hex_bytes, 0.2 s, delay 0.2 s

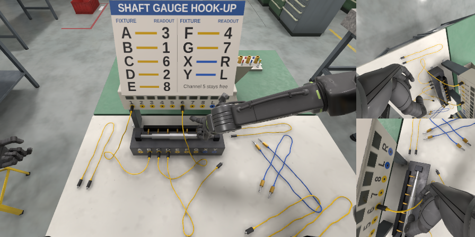R 62 512 365, -69 47 55, 53 85 -7, 23, tips 14 14 91, 14 64 91, 5 36 62, -8 34 54, -18 33 49. L -441 440 235, 92 16 36, 17 -98 -1, 23, tips 13 -15 90, 14 -64 91, 5 -36 63, -8 -34 56, -18 -33 50. Base. Head 0 53. Camera 754, 0 80 61, 100 0 0

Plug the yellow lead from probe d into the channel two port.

7C28D07316628C282FB468008008008008008008008008008008008008008008007FC8017FF800800800B67800800800800800800800800800800800800800800800800800800800800
